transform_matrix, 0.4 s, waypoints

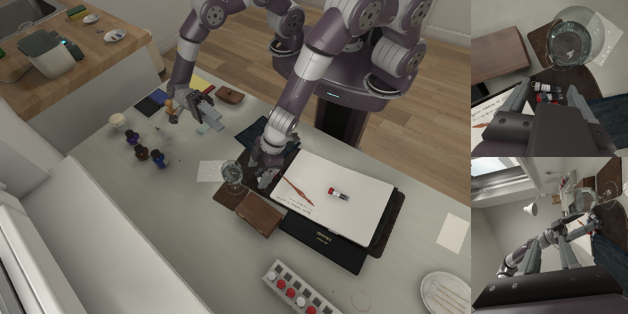R 486 -123 175, 12 99 0, 0 0 -100, 36. L 497 34 48, 34 -17 -92, -48 -88 -1, 76. Camera 803 354 768, -35 -47 -81, -67 73 -14
right matrix: 0.993 0.000 0.116 0.486 -0.116 -0.002 0.993 -0.123 0.000 -1.000 -0.002 0.175; gripper: 0.036
left matrix: 0.807 -0.480 0.343 0.497 -0.447 -0.877 -0.174 0.034 0.385 -0.013 -0.923 0.048; gripper: 0.076

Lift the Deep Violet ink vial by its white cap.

right matrix: 0.993 -0.001 0.116 0.486 -0.116 -0.002 0.993 -0.123 0.000 -1.000 -0.002 0.175
left matrix: 0.807 -0.480 0.343 0.503 -0.447 -0.877 -0.175 0.032 0.385 -0.012 -0.923 0.018
